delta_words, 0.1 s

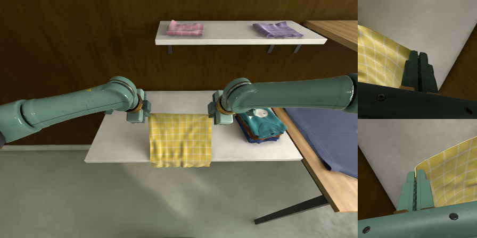R 133 417 399, -14 86 49, 0 50 -87, 2. L -132 416 407, 13 86 49, 0 -50 87, 2. Base. Head 0 48. Camera 1346, 0 74 67, 100 0 0

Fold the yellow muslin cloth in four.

R down 12 away 11 tipaway 3 close 2 L down 12 away 12 tipaway 3 close 2 B500500500
